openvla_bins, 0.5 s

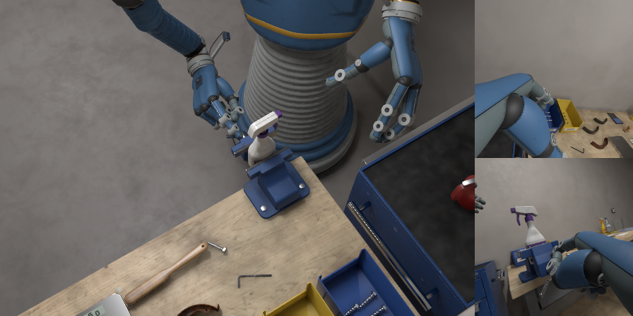R 16 -107 1788, 70 70 17, -35 54 -76, 0, tips 56 124 151, 55 168 196, 9 65 103, -18 60 95. L 280 -121 1339, -63 67 39, -53 -74 41, 152, tips 26 15 197, 37 -163 200, 7 -163 200, -22 -165 194. Camera 2448, -3 -46 -89

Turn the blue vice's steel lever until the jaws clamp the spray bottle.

142 150 184 128 128 128 0 128 128 128 127 137 123 128 128 128 128 128 128 127 128 128 128 128 128 255 129 130 127 128 126 127 128 125 128 128 126 128
